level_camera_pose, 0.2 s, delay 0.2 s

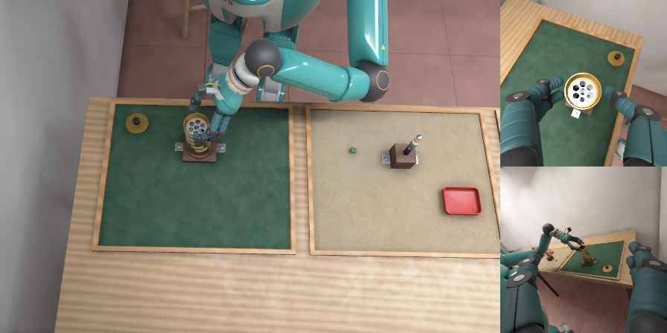R -358 808 792, 49 7 -87, -83 33 -44, 126, tips 0 -75 146, 12 74 147, -12 74 147. L -84 975 469, -58 79 -21, -31 2 95, 59, tips 0 38 145, 12 -37 147, -12 -37 147. Base. Camera 1122, 3 94 35, 100 -3 0
R411702448549507413417533456126t500500500i500500500m500500500 L479744367442579479469502595059t500500500i500500500m500500500 B500500500

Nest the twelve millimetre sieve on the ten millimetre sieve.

L463741373443579477476511596062t500501500i500499500m500499500
